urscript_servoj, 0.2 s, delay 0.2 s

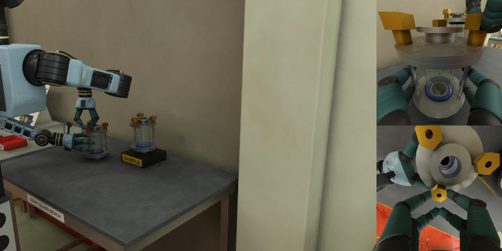R joints 72 14 -84 89 -102 97 -45, 416 -4 171, -13 -7 -99, 50 -87 0, 22, tips 17 -19 131, 19 19 131, -19 5 126, -19 -5 126. L joints 20 39 -68 89 -143 -17 -91, 470 23 74, 61 -78 -16, -79 -62 0, 84, tips 19 49 131, 19 -51 132, -19 -51 132, -19 50 132. Torso joints 839. Base. Camera -738 -1191 617, 84 48 -27, 50 -87 0
servoj([1.2481, 0.2433, -1.4658, 1.5529, -1.7848, 1.6878, -0.7939]) # right
rq_move(206) # right
set_thumb([0.017, -0.019, 0.131]) # right
set_index([0.019, 0.019, 0.131]) # right
set_middle([-0.019, 0.005, 0.126]) # right
set_ring([-0.019, -0.005, 0.126]) # right
servoj([0.3464, 0.6857, -1.1915, 1.5518, -2.4930, -0.2934, -1.5819]) # left
rq_move(63) # left
set_thumb([0.019, 0.049, 0.131]) # left
set_index([0.019, -0.051, 0.132]) # left
set_middle([-0.019, -0.051, 0.132]) # left
set_ring([-0.019, 0.050, 0.132]) # left
set_torso([0.839])
set_base([0.000, 0.000, 0.0000])

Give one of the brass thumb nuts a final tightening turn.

servoj([1.2298, 0.2484, -1.4447, 1.5610, -1.7921, 1.6869, -0.6284]) # right
rq_move(240) # right
set_thumb([0.018, 0.002, 0.123]) # right
set_index([0.019, -0.011, 0.116]) # right
set_middle([-0.019, -0.008, 0.118]) # right
set_ring([-0.019, 0.009, 0.119]) # right
servoj([0.3432, 0.6851, -1.1873, 1.5546, -2.4908, -0.2881, -1.5847]) # left
rq_move(97) # left
set_thumb([0.019, 0.030, 0.132]) # left
set_index([0.018, -0.020, 0.131]) # left
set_middle([-0.020, -0.021, 0.131]) # left
set_ring([-0.020, 0.024, 0.131]) # left
set_base([0.000, 0.000, 0.0002])
